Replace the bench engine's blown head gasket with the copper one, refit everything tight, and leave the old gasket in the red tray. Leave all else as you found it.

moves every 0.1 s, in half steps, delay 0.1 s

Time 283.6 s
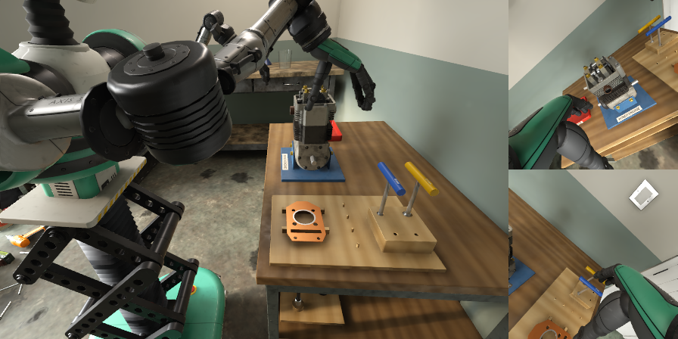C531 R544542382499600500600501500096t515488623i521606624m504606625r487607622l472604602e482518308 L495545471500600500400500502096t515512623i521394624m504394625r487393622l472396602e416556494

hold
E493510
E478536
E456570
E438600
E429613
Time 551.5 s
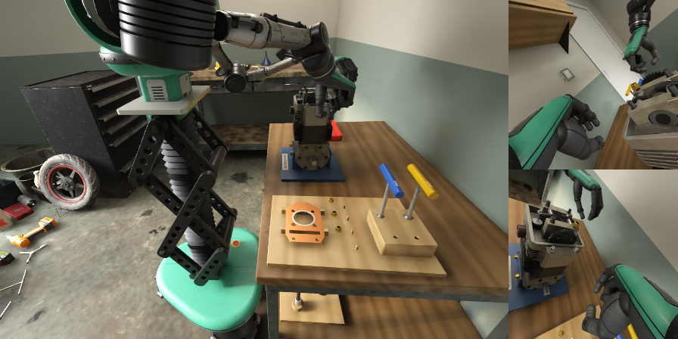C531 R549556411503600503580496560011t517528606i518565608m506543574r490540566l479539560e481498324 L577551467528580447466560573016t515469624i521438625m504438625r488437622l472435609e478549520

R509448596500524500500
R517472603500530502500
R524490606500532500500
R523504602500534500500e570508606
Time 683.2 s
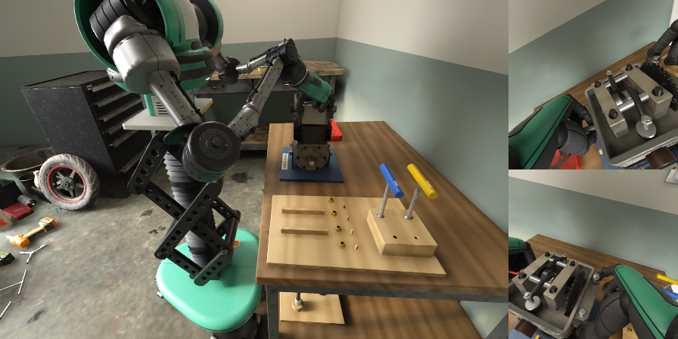C531 R546561437504589546599501489057t515498624i519596625m506544565r490542558l478541552e478552350 L550568473496597477401499514000t510461622i516440624m506456565r490458558l478459552e470545547

Rt500499500i497500500m500500506 Lt503513502i499491501m500500505l500501503
Rm500501504r500500503l500500503 Lt503507501i500498500r500501505l500500503
R500498500r500500502l501500502 Lm500500502r500500502l500500502
Rm500500502r500500502 Li500501500m500500502r500500502
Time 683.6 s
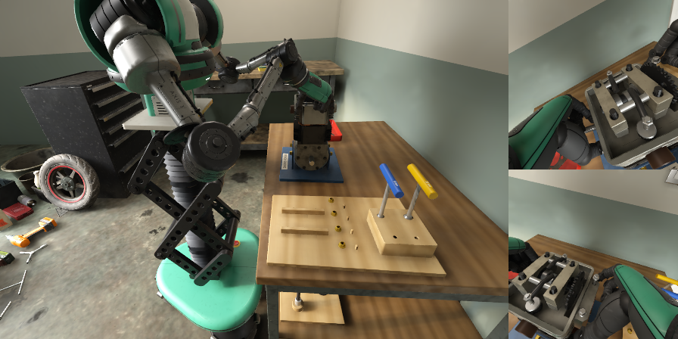C531 R546561437504589546599501489061t515495624i516598625m506544573r490541563l478540558e478552350 L550568473496597477401499514021t514478624i515427625m506456570r490460565l478460557e470545547

Lm500500502
R500496500t500501500r500500501l500500501 L500498500m500500502l500500501
R500480496e510490495 L500496504m500500502
R501460492e518484494 L501494506m500500502
R509450491496502500500 L500494504l501501501
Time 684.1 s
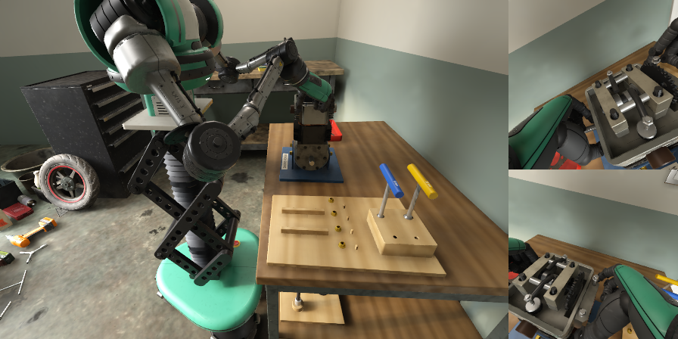C531 R546559437504589546599501489060t515496624i516598625m506543574r490541565l478539559e480550349 L550568474496597477401499514021t515478624i515427625m506457573r490460566l478460559e470544547

R517452492492502501500
R528464499486502503500
R536476503482504504500
R527488506486504503500
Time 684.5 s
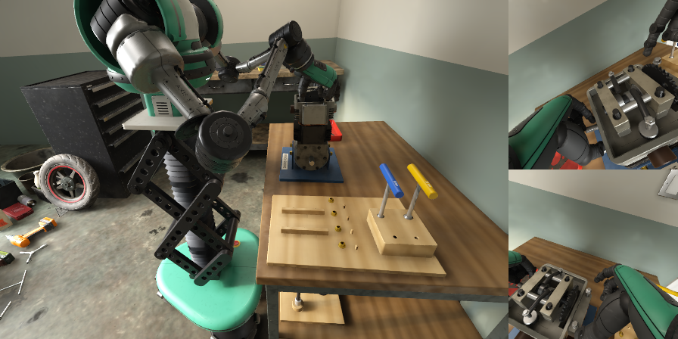C531 R550551436503592540599502488060t515496624i516598625m506543574r490541565l478539560e488546354 L550567474496597477401499514021t515478624i515427625m506457574r490460566l479461560e470544547

hold
R500500500498500500500
hold
R500498498
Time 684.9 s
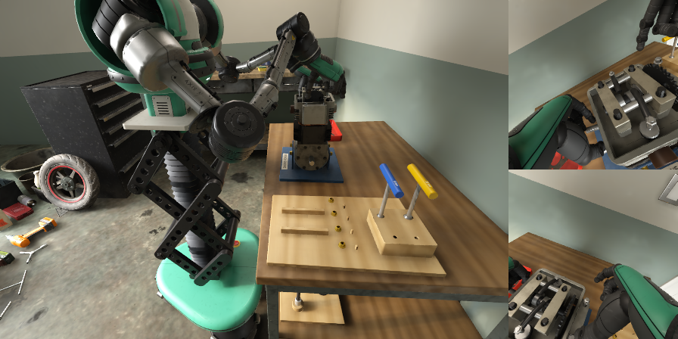C531 R552550436503594535599502486060t515496624i516598625m506543574r490541565l478539560e490545355 L551567474496597477401499514021t515478624i515428625m506457574r490460566l479461560e470544547

Rt500508500i499492500
Rt500513500i499487500
Rt500513500i500486500
Rt500513500i500487500 L500500500
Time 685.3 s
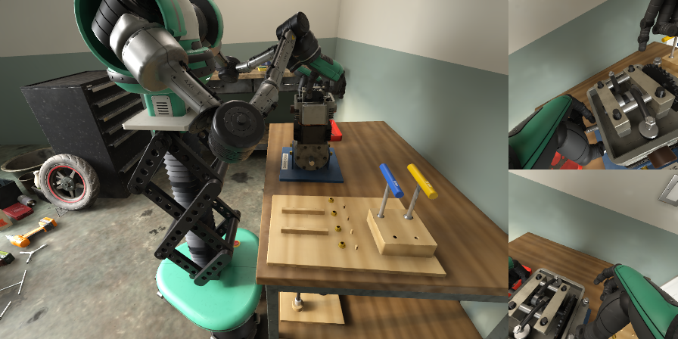C531 R553550436503594535599502486049t515503624i515590625m506543574r490541565l478539560e490545355 L550567474496597477401499514021t515478624i515427625m506457574r490460566l479461560e470544547

Rt500513500i500487500
Rt500511500i500488500
Rt500509500i500489500
Rt500508500i500496500
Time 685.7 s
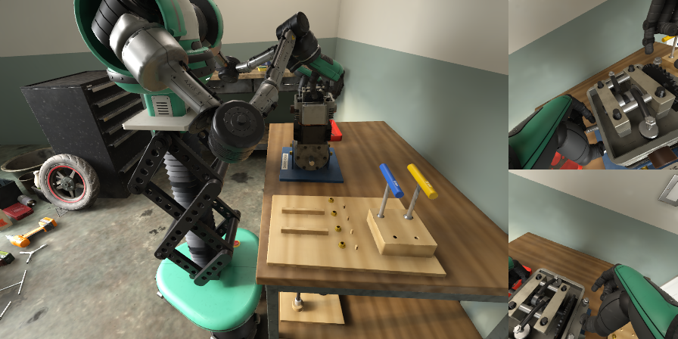C531 R552550436503594535599502486022t515520624i515572625m506543574r490541565l478539560e490545355 L551567474496597477401499514021t515478624i515428625m506457574r490460566l479461560e470544547

Rt500502500i500496500
Rt500503500
Ri500497500
Rt501515496i502486496m500500498r500500499l501500498
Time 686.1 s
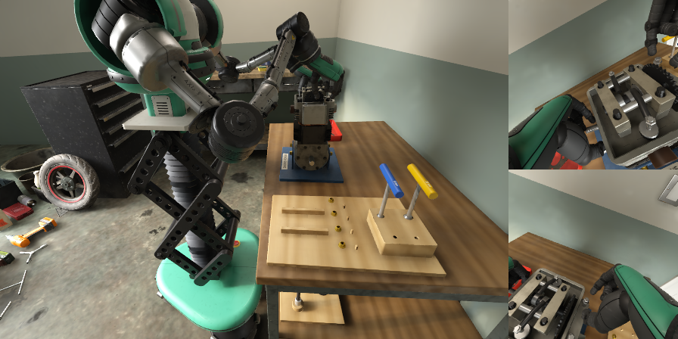C531 R552550436503594535599502486016t515525624i515568625m506543574r490541565l478539560e490545355 L551567474496597477401499514021t515478624i515428625m506457574r490460566l479461560e470544547

Rt500501500i500499500m500501500r500499501l501500500
Rt501508498i501492498m500500499r500500499l500500499
Rt500494502i499507502m500500501r500500501l500500501
hold
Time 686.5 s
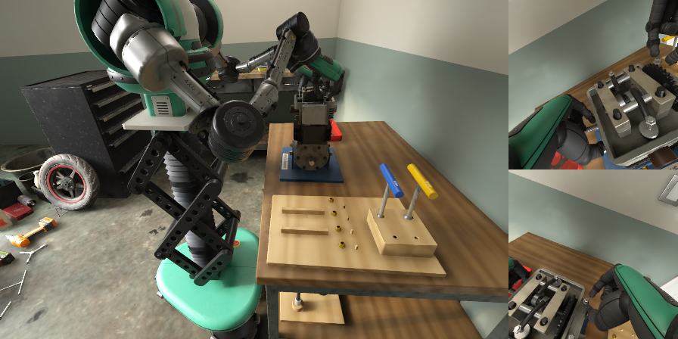C531 R553550436503594535599502486003t515533623i516559624m506544573r490540565l479539559e490545355 L551567474496597477401499514021t515478624i515428625m506457574r490460566l479461560e470544547

hold
hold
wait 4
R500502500
R500508502
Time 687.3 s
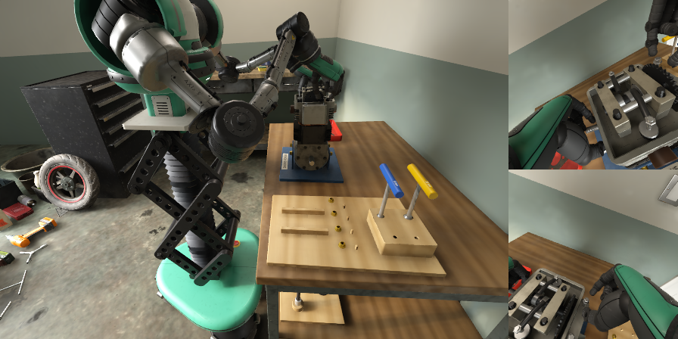C531 R553550436503594535599502486013t515527624i515566625m506544574r490540566l479539560e490545355 L551567474496597477401499514021t515478624i515428625m506457574r490460566l479461560e470544547

R500512504
R500514504
R500510504
hold
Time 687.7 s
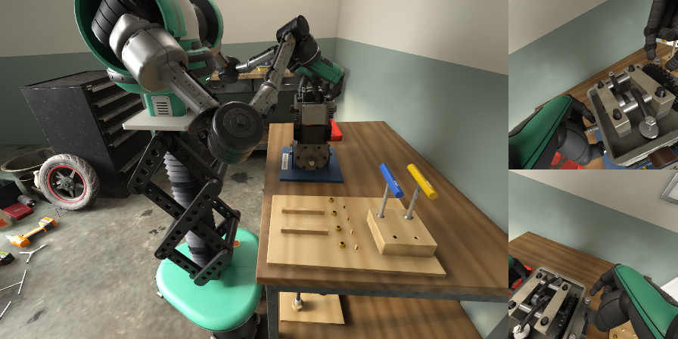C531 R553552436503594535599502486013t515527624i515566625m506544574r490540566l479539560e489546355 L551567474496597477401499514021t515478624i515427625m506457574r490460566l479461560e470544547

hold
R498500500
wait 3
R500502500t500506500i500495500
R502506500
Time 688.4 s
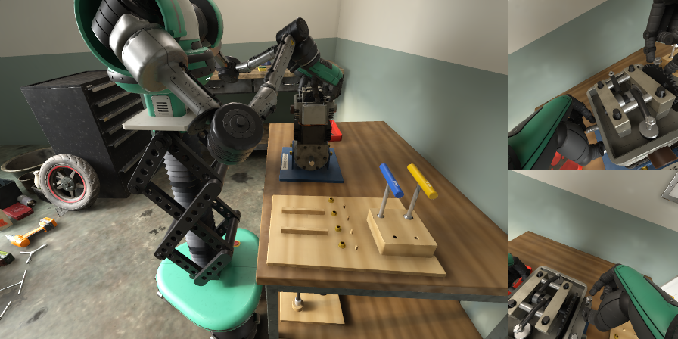C531 R553552437503594535599502486012t515527624i515566625m506544574r490540566l479539560e489546356 L551567474496597477401499514021t515478624i515428625m506457574r490460566l479461560e470544547

R502506502t500506500i500495500
R500504502t500505500i501495500
Rt500505500i501495500
Rt500505500i501495500
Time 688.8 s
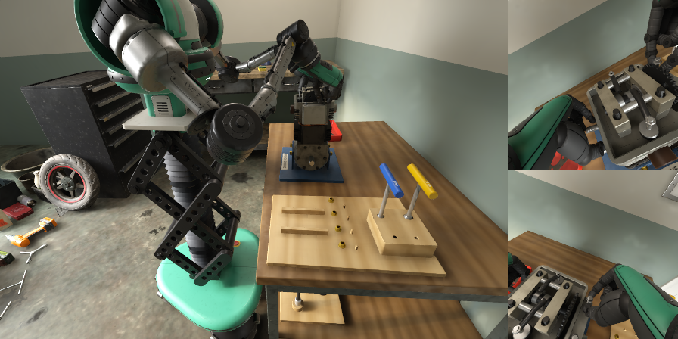C531 R553554437503594535599502486001t515535625i516559626m506543574r490540566l479539560e489546356 L551567474496597477401499514021t515478624i515428625m506457574r490460566l479461560e470544547

Rt499505500i500495500
Rt500501500i500495500
Rt501509497i501490497
Rt503527487i505473486m500500497r500500497l500500498
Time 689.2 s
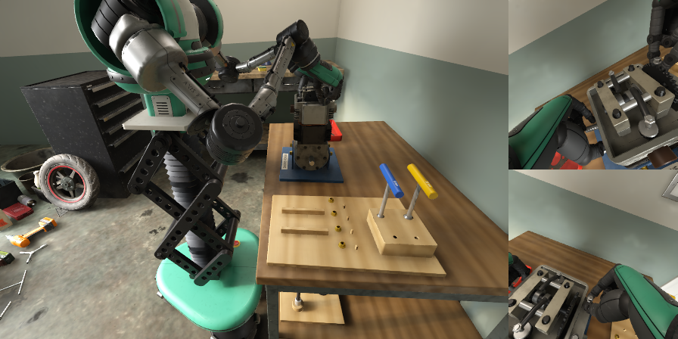C531 R553554437503594535599502486000t515538625i516555626m506543574r490540566l479539560e489546356 L551567474496597477401499514021t515478624i515428625m506457574r490460566l479461560e470544547

Rt506541475i509461473
Rt506538478i508464476m500500497r500500497l501500497
Rt510532479i508465474m500500497r500500497
Rm500500497r500500497l501501498
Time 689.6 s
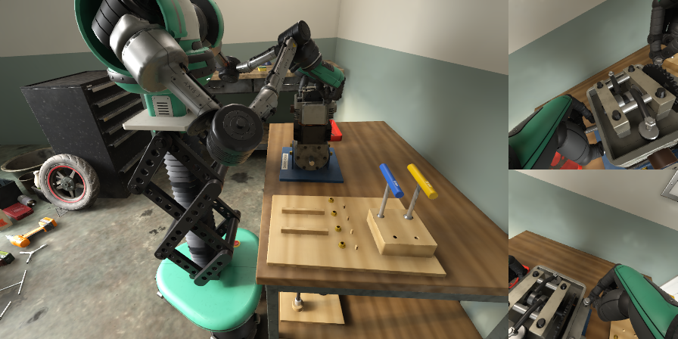C531 R554554436503594535599502486000t509555617i518545622m506545571r490540562l479539556e489546355 L551568474495597477401498514021t515478624i515428625m506457574r490460566l479461560e471544547

Rm500500497r500500497l501500498
Rt506488507i498511504m500499504r500500505l500499504
Rt507499502i500496498m500498503r500500504l500499503
R491496507500490500500t510516491i504479487m500498500r500501501l500501501
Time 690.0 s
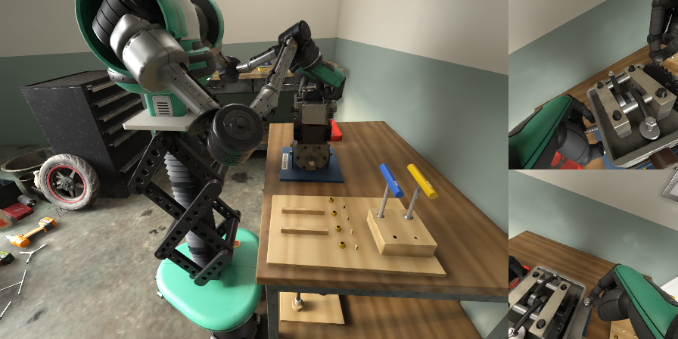C531 R554554436503594535599502486000t508552619i518549623m506544572r490540564l479539558e489546355 L551567474495597477401499514021t515478624i515428625m506457574r490460566l479461560e471544547

R496496504500476500500t513530478i508465473m500500497r500500497l501500497
R496494504502464500500t512523486i507471480m500500497r500500497l501500497
R495490507502458500500t509514492i505479488m500500497r500500497l500500498
R491486507t507506497i504488495m500500497r500500497l500500498
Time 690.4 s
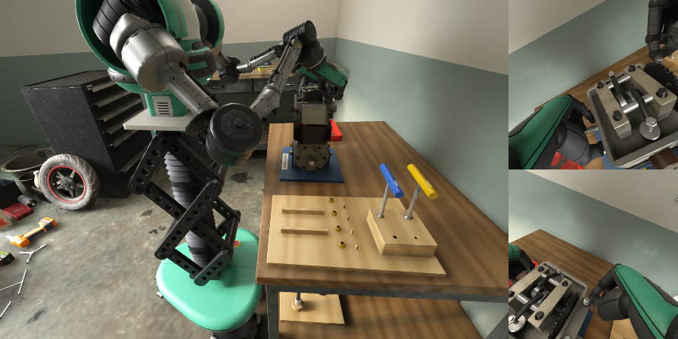C531 R554554436496594535600502506000t509555617i518545621m506546570r491540561l479539555e488545352 L551568474495597477401498514021t515478624i515428625m506457574r490460566l479461560e470544547

R489486507500504498500t506499500i503496499m500500497l500500498
R489490507500528500500t505492502i502503502m500500497r499501497l500501498e507500511
R491494507502538500500t505490503i502505503m500500497r499501497l500501498
R493494509502532500500t503490503r500501499l500501499
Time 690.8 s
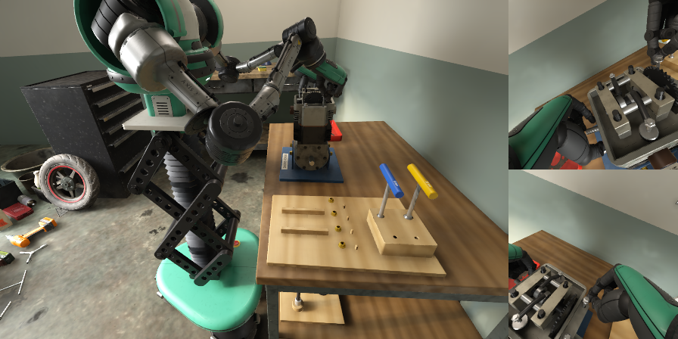C531 R553552436501594535600501494000t510549619i520551625m506546566r490541558l479540553e489545353 L551567474496597477401499514021t515478624i515428625m506457574r490460566l479461560e470544547

Rm500498499r500501500l500501500
Rt505512495i501482491m500498501r500501502l500500502
Rt508529485i505467479
Rt510536478i511462471m500500499r500501500l501500500
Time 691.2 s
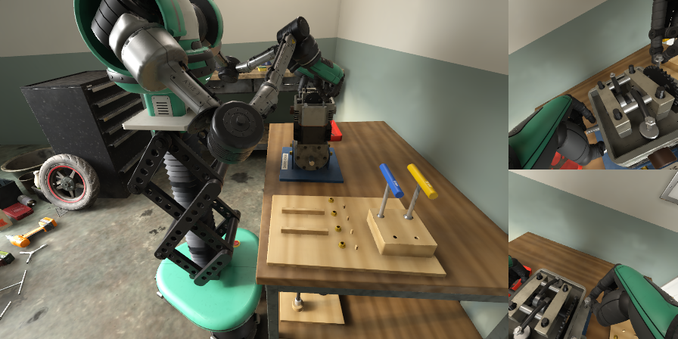C531 R553552436503594535599502486000t509549619i517549624m506544566r490542559l478540554e490545355 L551567474495597477401499514021t515478624i515428625m506457574r490460566l479461560e470544547

Rt511532480i510466474l500501499
Rt509515491i506479485m500500501r500499500l501500500
R490492505t506491503i500503499m500500502r500498504l501498503
R490492503t504474507i497521504m500499505r500500504l500499503
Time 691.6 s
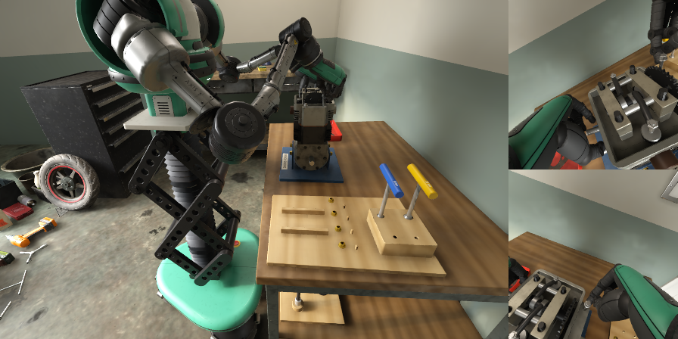C531 R554552436503594535599502486000t508554616i518545621m506545566r490541560l479540554e490545355 L551567474495597477401499514021t515478624i515428625m506457574r490460566l479461560e470544547

Rt505474508i497521504m500499505r500500504
R496496500m500500504r500501503l500500502
Rt505489503m500500502r500500502
Rt502496501m500500502r500500502l500500502
